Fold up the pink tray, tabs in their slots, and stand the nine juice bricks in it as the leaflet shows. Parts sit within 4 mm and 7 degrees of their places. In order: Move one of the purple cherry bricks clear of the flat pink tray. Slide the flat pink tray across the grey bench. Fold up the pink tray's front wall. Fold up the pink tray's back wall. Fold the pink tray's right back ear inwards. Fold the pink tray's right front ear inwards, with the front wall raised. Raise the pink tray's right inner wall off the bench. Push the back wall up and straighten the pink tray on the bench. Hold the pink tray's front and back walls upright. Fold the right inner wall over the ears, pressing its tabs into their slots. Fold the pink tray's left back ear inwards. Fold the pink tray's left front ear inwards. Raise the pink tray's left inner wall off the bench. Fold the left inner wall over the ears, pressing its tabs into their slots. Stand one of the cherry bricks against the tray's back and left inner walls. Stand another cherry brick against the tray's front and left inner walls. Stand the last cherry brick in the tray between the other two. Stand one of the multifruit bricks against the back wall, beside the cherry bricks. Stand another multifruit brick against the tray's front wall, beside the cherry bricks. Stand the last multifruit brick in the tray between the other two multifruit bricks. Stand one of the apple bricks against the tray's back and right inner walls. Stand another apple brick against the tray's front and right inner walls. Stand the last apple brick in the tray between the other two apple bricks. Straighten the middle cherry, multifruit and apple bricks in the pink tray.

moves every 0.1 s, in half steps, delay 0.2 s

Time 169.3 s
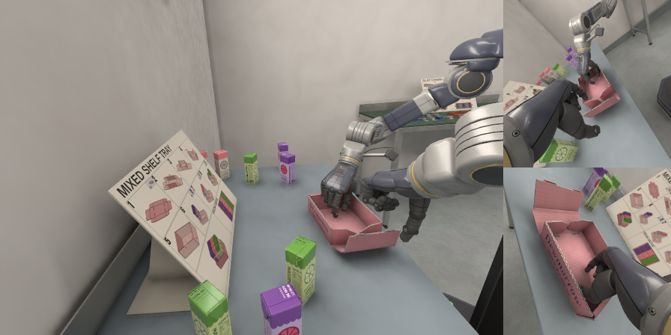C522 R558599402500600500424500435018t515525624i515570625m507543574r490540566l479539560e619562484 L561568345498599516512516402038t515490625i515417626m506457574r490460566l479461559e629552295

Rt501493501 Lt500499500i500505500
Lt500497500i500504500
Ri500505501 Lt500497499i500505499
Lt501485497i502514497m500500498r500500498l500500499
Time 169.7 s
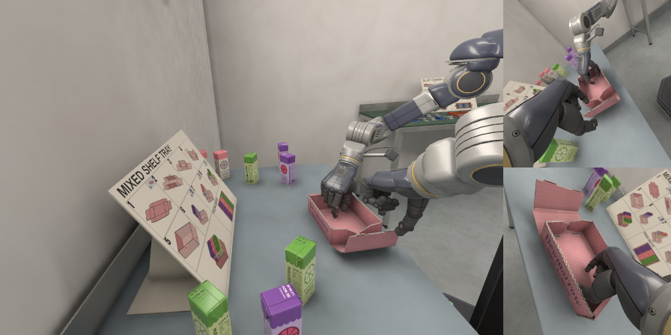C522 R558599402500600500424500435018t515524624i515571625m507543574r490540566l479539560e619562484 L561568345498599516512516402022t515479625i515427626m506457574r490460566l479461559e629552295

Lt500497499i500504499m500499500r500500499l500501500
Ri499504502 Lt501491498i501509498m500500498r500500498l500500499
Lt499506502i498493502m500500501r500500501l500500501
L500504500i499493502
